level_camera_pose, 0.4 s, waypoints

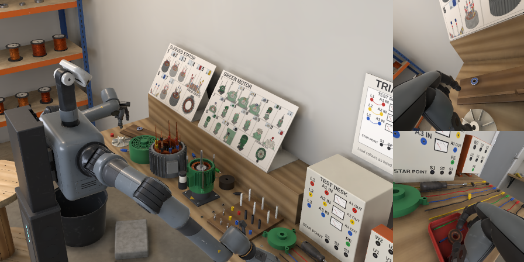R 253 1282 1308, 11 94 31, 94 0 -34, 15, tips 17 24 108, 26 67 110, 6 45 63, -14 43 56. L -375 1183 2252, 6 100 0, -12 1 -99, 47, tips 17 -5 121, 28 -94 125, 6 -44 75, -13 -40 67. Base. Camera 1292, 0 48 88, 100 0 0
R563820577511594531594500466015t500500500i500500500m500500500r500500500 L406796813506600500488501401047t500500500i500500500m500500500r500500500 B500500500

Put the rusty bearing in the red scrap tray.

R563818577511594532594500466022t500496500i500504500 L412803825520598505515502401031t500490487i499513488
